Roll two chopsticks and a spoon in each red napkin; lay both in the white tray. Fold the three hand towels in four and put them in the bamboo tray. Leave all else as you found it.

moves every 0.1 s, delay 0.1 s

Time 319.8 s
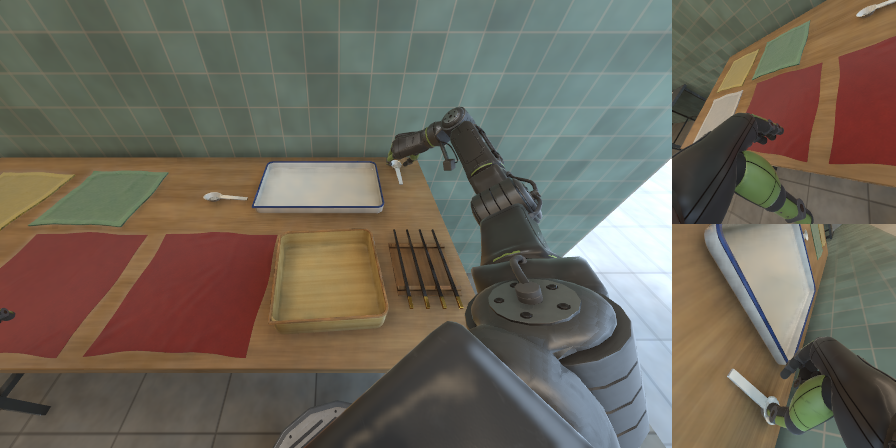C546 R558611429500584554400500501021t515521624i515572625m506544574r490540566l479539560e581576332 L384591278501600499558499418096t515512623i521394624m504394625r487393622l472396602e385588197 E464546

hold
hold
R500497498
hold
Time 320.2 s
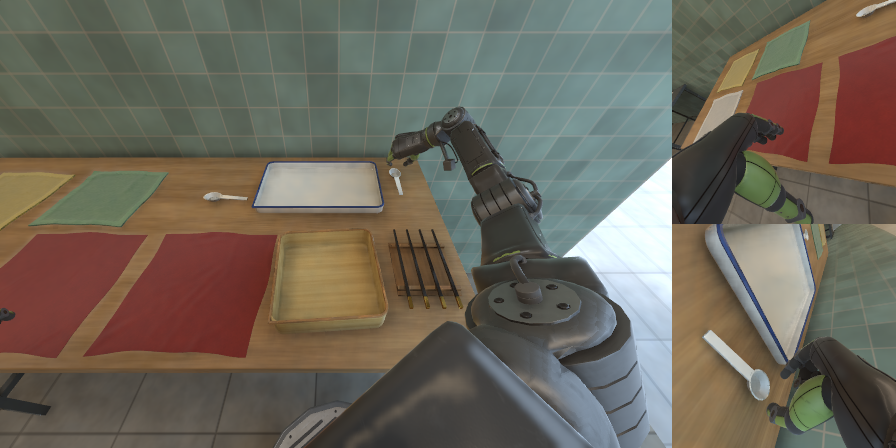C546 R558611429501584554400500501021t515521624i515572625m506544574r490540566l479539560e581576332 L384591278501600499558499418096t515512623i521394624m504394625r487393622l472396602e385588197 E464546

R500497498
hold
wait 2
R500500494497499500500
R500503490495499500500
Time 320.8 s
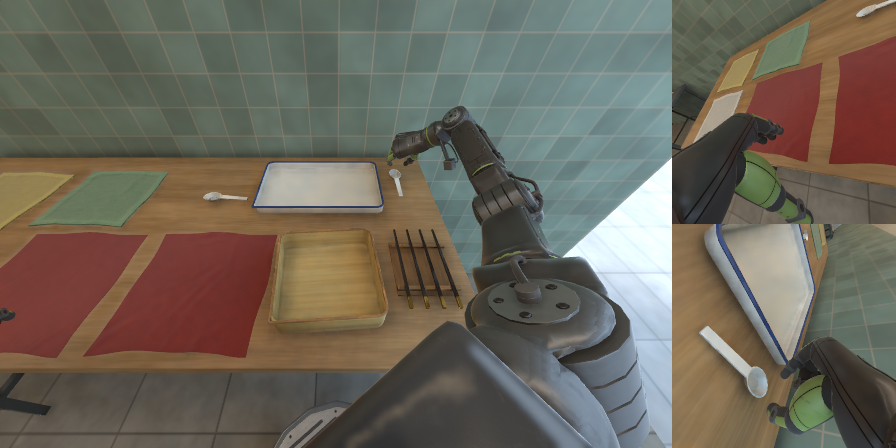C546 R558611429501584554400500501021t515521624i515572625m506544574r490540566l479539560e581575332 L384591278501600499558499418096t515512623i521394624m504394625r487393622l472396602e385588197 E464546

R500504488493500500500
R500505486492500500500
R499505486492500500500
R499505487492500500500
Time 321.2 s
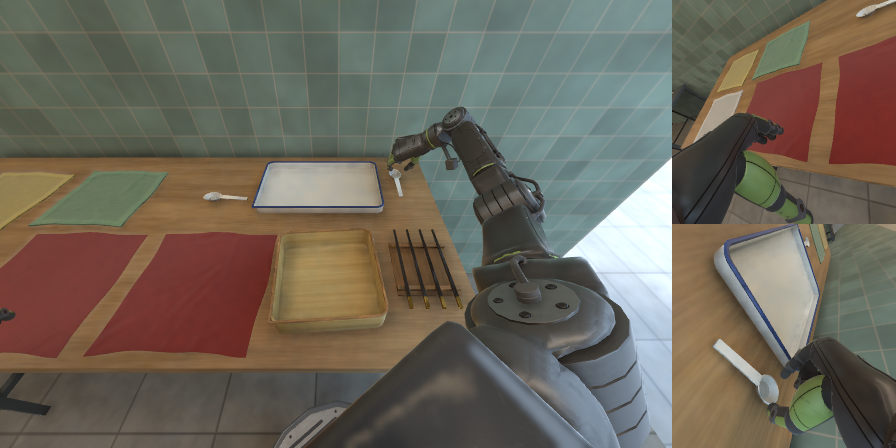C546 R558613424500589546400500501021t515521624i515572625m506544574r490540566l479539560e582575332 L384591278501600499558499418096t515512623i521394624m504394625r487393622l472396602e384588197 E464546

R499504487492500500500
R499504489493500500500
R500502493
hold
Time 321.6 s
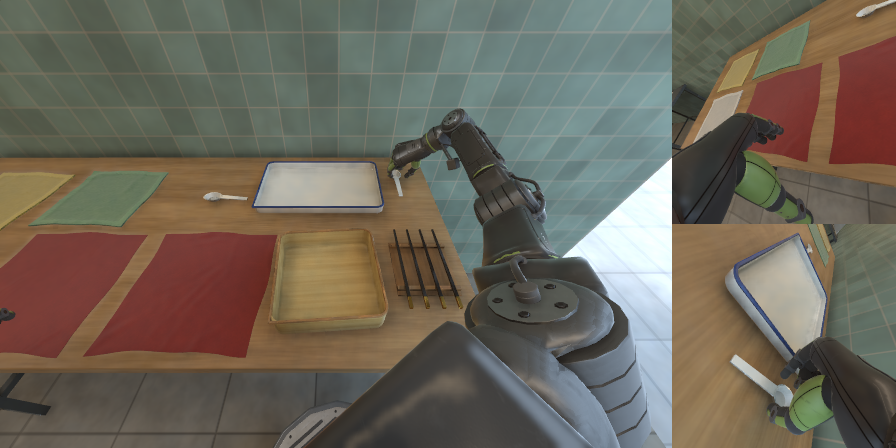C546 R557616419500594535400500501021t515521624i515572625m506544574r490540566l479539560e582576332 L384591278501600499558499418096t515512623i521394624m504394625r487393622l472396602e384588197 E464546

hold
hold
R499499499
R499501499
R500503498
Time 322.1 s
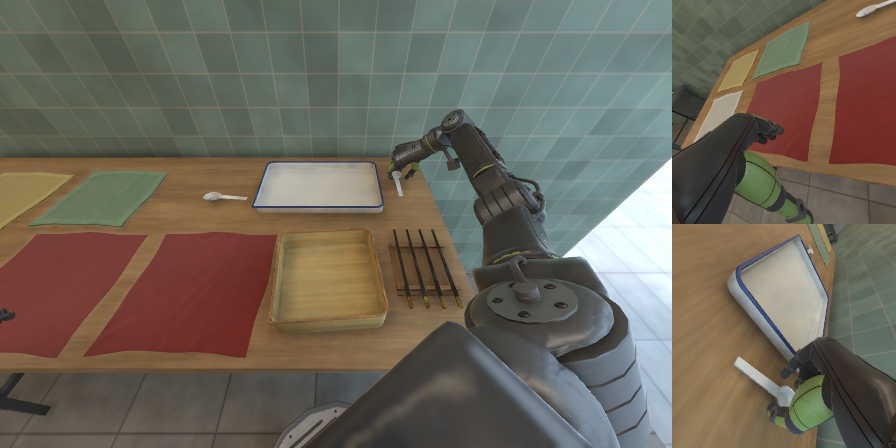C546 R557617418500594534400500501021t515521624i515572625m506544574r490540566l479539560e582576332 L384591278501600499558499418096t515512623i521394624m504394625r487393622l472396602e384588197 E464546

R500503498
R500502499
R499502499
R499502499
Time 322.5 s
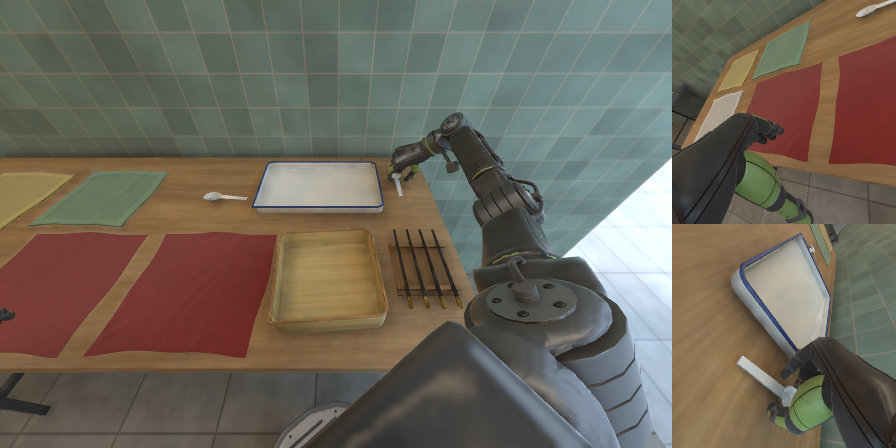C546 R557619418500594534400500501021t515521624i515572625m506544574r490540566l479539560e582577331 L384591278501600499558499418096t515512623i521394624m504394625r487393622l472396602e384588197 E464546

R500502499
R500503499500500499500
R500503499
R500502499
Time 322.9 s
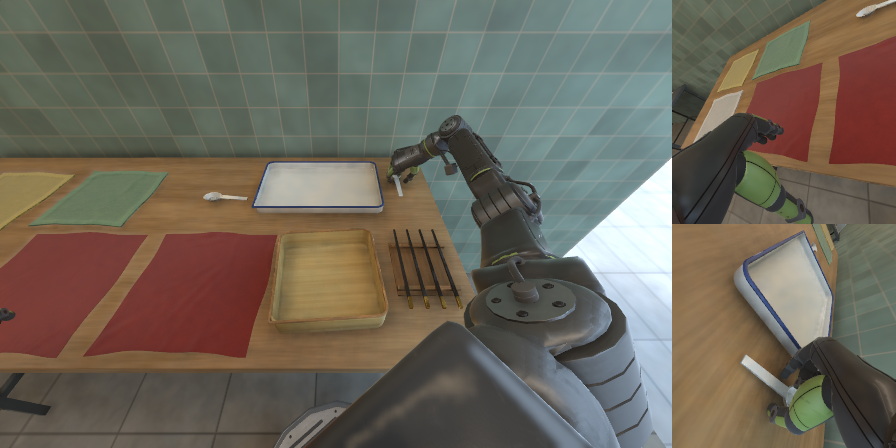C546 R557620418501594534400500501021t515521624i515572625m506544574r490540566l479539560e581577332 L384591278501600499558499418096t515512623i521394624m504394625r487393622l472396602e384588197 E464546

R500498499
Ri500501500
hold
hold
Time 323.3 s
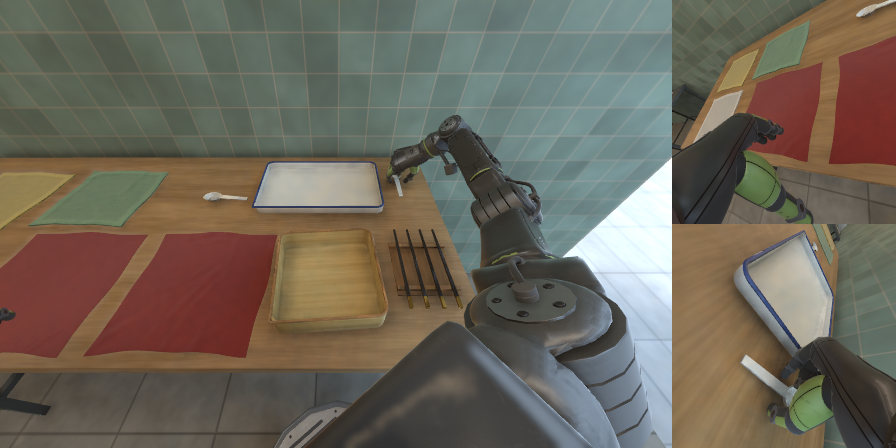C546 R557620418501594534400501501022t515521624i515572625m506544574r490540566l479539560e581577332 L384591279501600499558499418096t515512623i521394624m504394625r487393622l472396602e385588197 E464546

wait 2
Rt500505500i500496500
R500497499
Ri500496500
Rt500503500i500496500
